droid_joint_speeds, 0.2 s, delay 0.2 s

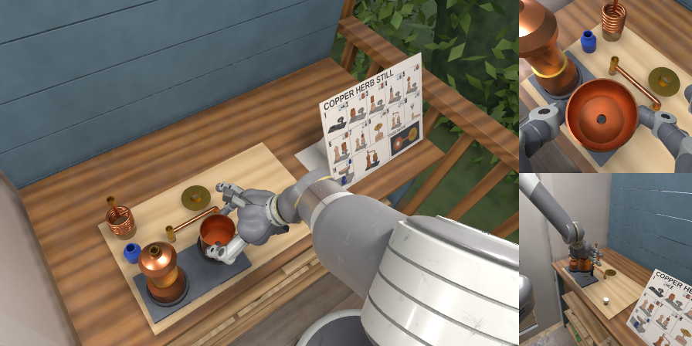R joints -42 50 -55 135 117 59 -51, 596 -26 184, 63 10 -77, 17 -99 1, 74, tips 0 -54 176, 30 97 176, 0 44 178, -30 95 176. Torso joints 924. Base. Camera 424 313 940, 16 -56 -81, -92 -38 7

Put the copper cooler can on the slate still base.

[-0.01, -0.01, 0.00, 0.00, 0.00, 0.00, 0.00, 0.45, 0.000, -0.016, 0.000, 0.000, 0.000, 0.000, 0.000, 0.015, 0.000, 0.000, 0.000, 0.000, 0.000, 0.000, 0.000, 0.00]
